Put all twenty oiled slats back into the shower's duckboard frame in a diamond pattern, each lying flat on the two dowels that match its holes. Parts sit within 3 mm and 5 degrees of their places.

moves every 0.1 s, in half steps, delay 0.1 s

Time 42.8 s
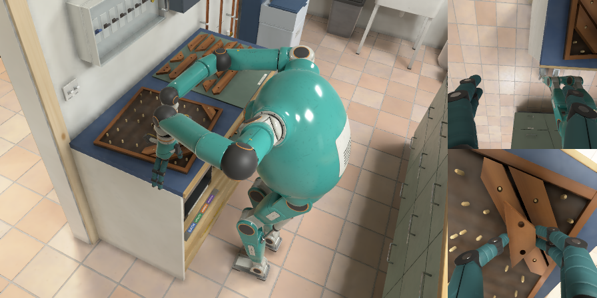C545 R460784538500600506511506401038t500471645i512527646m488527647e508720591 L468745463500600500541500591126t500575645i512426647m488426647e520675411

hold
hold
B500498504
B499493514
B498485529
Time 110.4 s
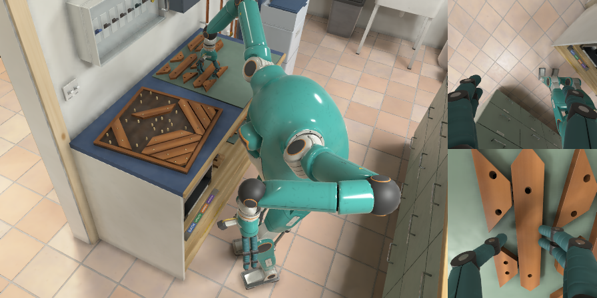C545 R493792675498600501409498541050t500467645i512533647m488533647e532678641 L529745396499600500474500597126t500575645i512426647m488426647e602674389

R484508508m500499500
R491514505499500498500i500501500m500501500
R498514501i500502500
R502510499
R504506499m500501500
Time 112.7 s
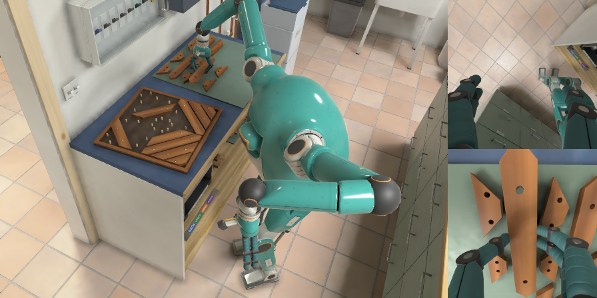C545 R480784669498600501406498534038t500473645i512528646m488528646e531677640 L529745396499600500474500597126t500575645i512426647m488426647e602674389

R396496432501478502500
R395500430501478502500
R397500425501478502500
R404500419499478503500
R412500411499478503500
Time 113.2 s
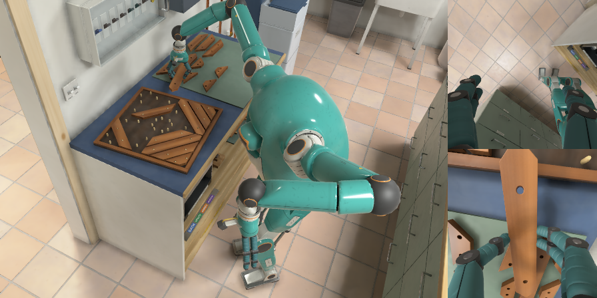C545 R452784649496600500401496514038t500473645i512528646m488528646e519688642 L529745396499600500474500597126t500575645i512426647m488426647e602675389

R419500404501480504500
R428502399501480504500
R436502391499478503500
R444500389499478503500
R451500386501478502500e444540476
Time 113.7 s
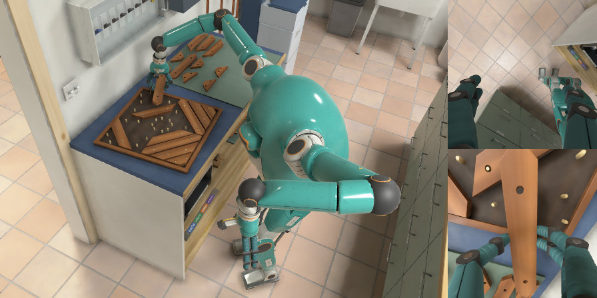C545 R434784621494600499400494495038t500473645i512528646m488528646e506702639 L529745396499600500474500597126t500575645i512426647m488426647e602674389

R459500383501478502500e444536470
R464500379499478503500e444534465
R467500378499480503500
R470500379499480503500
R472502378499478503500
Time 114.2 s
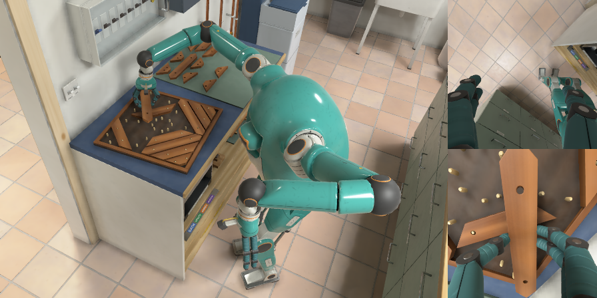C545 R424784589493600498403492475038t500473645i512528646m488528646e490712629 L529745396499600500474500597126t500575645i512426647m488426647e602674389

R472500378499478503500
R471504383499480503500
R474506390499480503500
R480514411499484503500
R486520439499490503500e473514457
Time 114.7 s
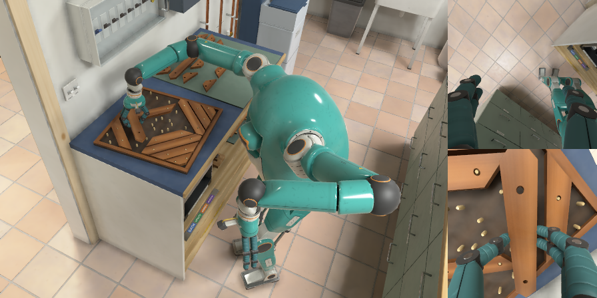C545 R417785559491600496410490458038t500473645i512528646m488528646e476720612 L529745396499600500474500597126t500575645i512426647m488426647e602674389

R493518469501494502500
R498506488
hold
hold
hold
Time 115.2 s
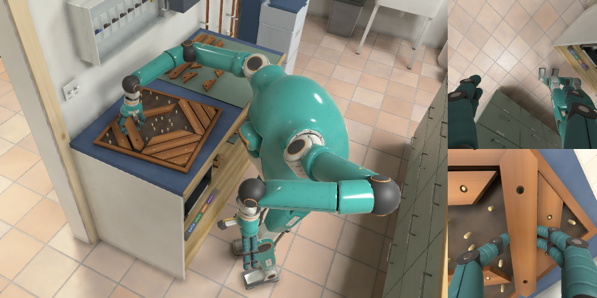C545 R416788555491599496411490456038t500473645i512528646m488528646e475721609 L529745396499600500474500597126t500575645i512426647m488426647e602674389

hold
R500502500
R500506500500502500500
R500510500
R500510500
R499508498
R499508498
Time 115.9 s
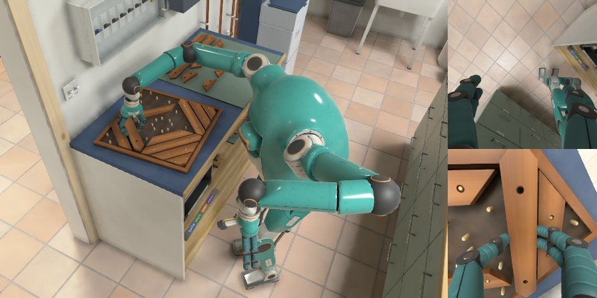C545 R416790555491599496411490456038t500473645i512528646m488528646e475722609 L529745396499600500474500597126t500575645i512426647m488426647e602674389

R500506500
hold
R500502500
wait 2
R500502500t500514496i500489497m500489497
Rt500504499i500497499m500497499
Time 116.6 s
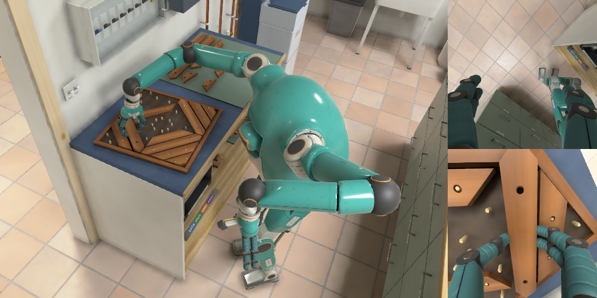C545 R416791555490599496411490456038t500473645i512528646m488528646e475723609 L529745396499600500474500597126t500575645i512426647m488426647e602674389

Rt500499500i500501500m500501500
Rt500498500i500502500m500502500
Rt500497499i500504500m500504500
Ri500505500m500505500
Rt500498500
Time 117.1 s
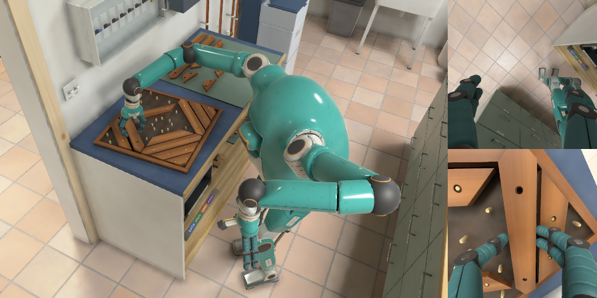C545 R416791555491599496411490456044t500469645i512530646m488530646e475723609 L529745396499600500474500597126t500575645i512426647m488426647e602674389

Ri500505501m500505501
R498496501i500505501m500505501
R500478506i500506501m500506501
R508462521500502500500m500506501
R525466555499512498500t500499500i500500501m500501500
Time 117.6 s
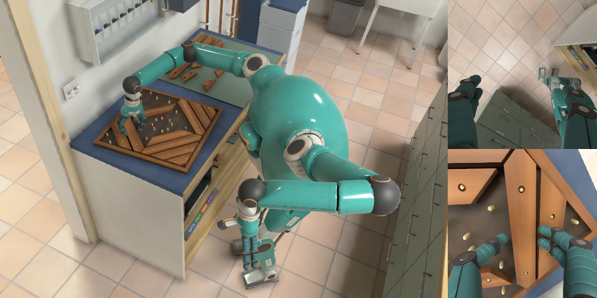C545 R416787557490599496410490457051t500467645i512535647m488535647e476720611 L529745396499600500474500597126t500575645i512426647m488426647e602674389

R540480590499522498500i500498500m500498500
R547492610499528496500
R552498617499530496500t500499500
R552498617499532496500
R552498617499532496500
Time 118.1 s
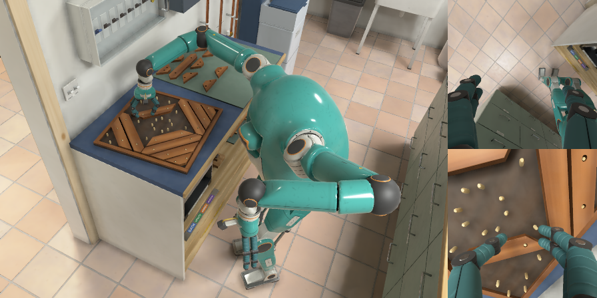C545 R429784585492600497402491481050t500466645i512534647m488534647e492711631 L529745396499600500474500597126t500575645i512426647m488426647e602674389

R551500615499532496500
R552500617497532497500
R550500618497532497500
R550498618497530497500
R552500617497530497500
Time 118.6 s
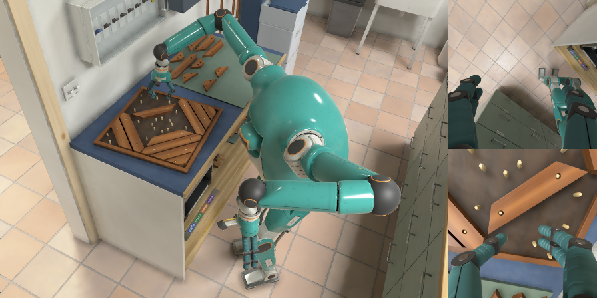C545 R443784616493600496401494510050t500466645i512534647m488534647e512696641 L529745396499600500474500597126t500575645i512426647m488426647e602674389

R552498617497532497500
R552500617497532497500
R550500618497530497500
R550500618497530499500
R551500615497532499500e522488502
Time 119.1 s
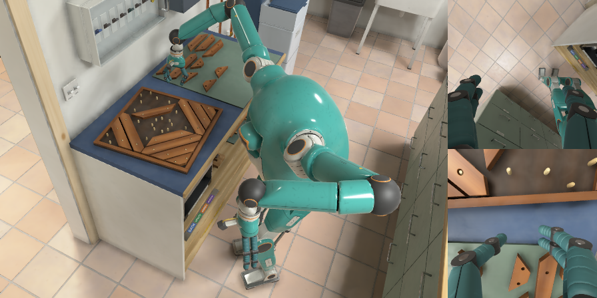C545 R457784648494600495408497538050t500466645i512534647m488534647e522684641 L529745396499600500474500597126t500575645i512426647m488426647e602674389

R549506610497530499500
R543516597497526499500
R532526574499520498500
R520532544499514498500
R510522520
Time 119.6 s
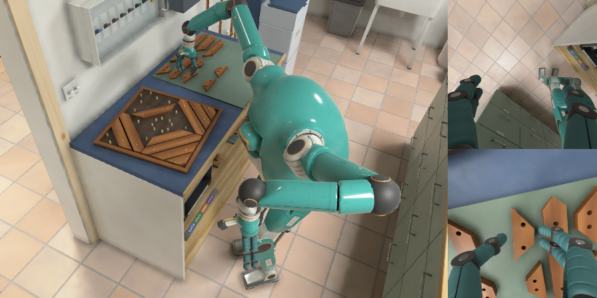C545 R467789670494600493418499557050t500466645i512534647m488534647e522687642 L529745396499600500474500597126t500575645i512426647m488426647e602675389

hold
hold
hold
R501510497501500502500
R503520497
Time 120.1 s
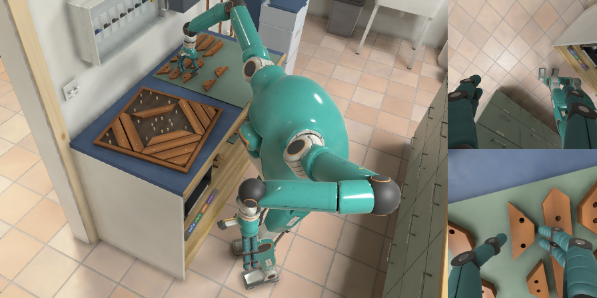C545 R467791671494600494419498558050t500466645i512534647m488534647e522688643 L529745396499600500474500597126t500575645i512426647m488426647e602675389

R502522499
R500516500
R502512499
R503510497
hold
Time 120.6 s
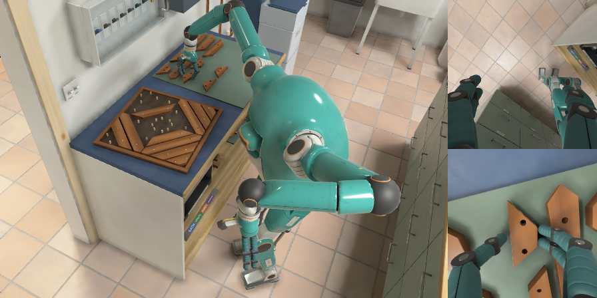C545 R468795671493600494419498558050t500466645i512534647m488534647e521690643 L529745396499600500474500597126t500575645i512426647m488426647e602675389

hold
Rm500499500
hold
Rt500504500i500496500m500495500
Rt500507500i500493500m500493500
Rt500505499i500496499m500495499
Rt500512497i500490498m500490498
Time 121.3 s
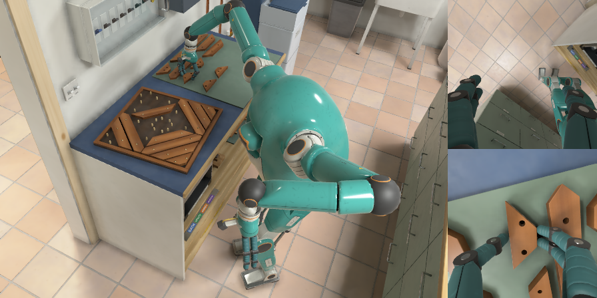C545 R468795671493600494419498558042t500471645i512530647m488530647e521690643 L529745396499600500474500597126t500575645i512426647m488426647e602675389

Rt500518494i500485496m500485496
R500502500t500519494i500485496m500485496
R500498500i500485496m500485496
R499478498m500485497
R493458494
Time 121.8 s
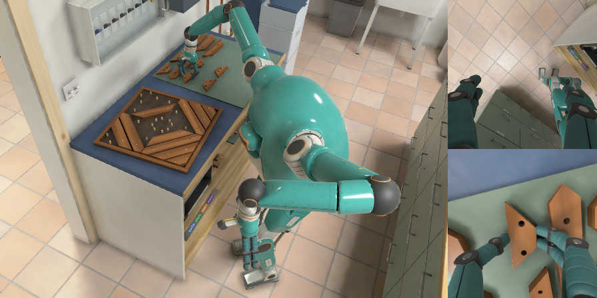C545 R468794670494600494419498558038t500473645i512528646m488528646e521689643 L529745397499600500474500597126t500575645i512426647m488426647e602675389

R471448473501508502500
R446454446501516502500
R428472427501522502500
R417490416499524503500
R414498412499526503500
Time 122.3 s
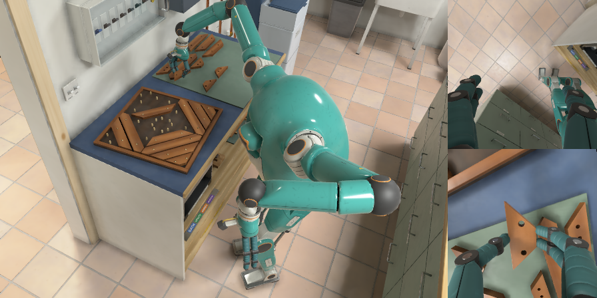C545 R453784656491599495428497569038t500473645i512528646m488528646e520687642 L529745396499600500474500597126t500575645i512426647m488426647e602675389

R414500412501528502500
R413502411501528504500
R414502412500526504500
R415504421500524504500
R419510432501524504500e437552474
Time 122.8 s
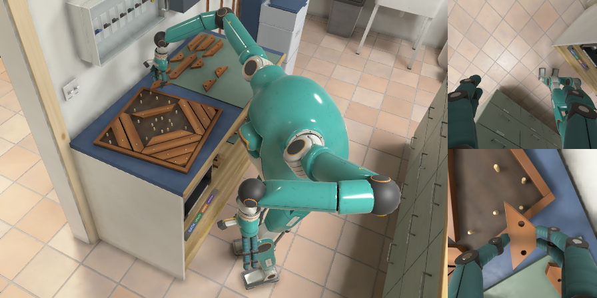C545 R430784633488599498447495584038t500473645i512528646m488528646e507701640 L529745396499600500474500597126t500575645i512426647m488426647e602675389

R433518459501518502500
R451520484501512502500
R476516498
hold
hold
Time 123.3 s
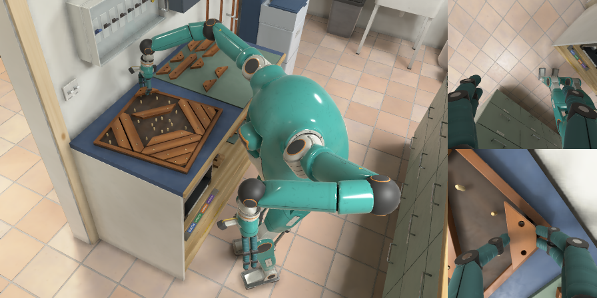C545 R419788627487599500456494589038t500473645i512528646m488528646e498709635 L529745397499600500474500597126t500575645i512426647m488426647e602674389

hold
hold
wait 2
R499500503
hold
hold
